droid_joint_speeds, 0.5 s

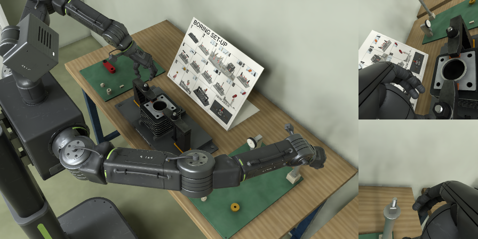R joints 104 55 -120 45 116 -41 24, 667 -529 203, 20 33 -92, 83 -56 -1, 41, tips 13 13 104, 20 66 105, 6 67 105, -8 34 55, -18 33 50. L joints 121 48 -120 123 85 -41 31, 467 91 212, 1 1 -100, -68 74 0, 32, tips 13 -17 104, 20 -62 105, 5 -61 105, -8 -34 56, -18 -33 50. Torso joints 707. Base. Camera -61 -804 1162, 40 51 -76, 79 -61 0

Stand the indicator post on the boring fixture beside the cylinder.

[-0.13, 0.01, 0.01, 0.08, -0.29, 0.16, 0.47, 0.49, 0.000, 0.000, 0.000, 0.000, 0.000, 0.000, 0.000, 0.000, 0.000, 0.000, 0.000, 0.000, 0.000, 0.000, 0.000, 0.00, 0.00, 0.00, 0.00, 0.00, 0.00, 0.00, 0.61, 0.000, 0.000, 0.000, 0.000, 0.000, 0.000, 0.000, 0.000, 0.000, 0.000, 0.000, 0.000, 0.000, 0.000, 0.000, 0.000, 0.000, 0.000, 0.000]
